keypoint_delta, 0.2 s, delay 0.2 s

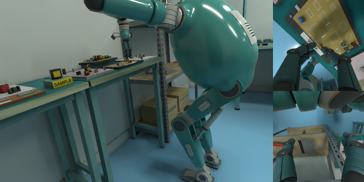R 369 -86 1343, 0 100 1, -62 1 -79, 126, tips 0 -75 146, 12 74 147, -12 74 147. L -65 88 1044, 0 100 1, -21 -1 98, 13, tips 0 16 145, 12 -14 146, -12 -14 146. Base. Camera 949, -4 29 96, 99 12 0

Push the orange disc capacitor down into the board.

R500500500 L500498500495500523505500477t500517506i500482505m500483505 B500500500
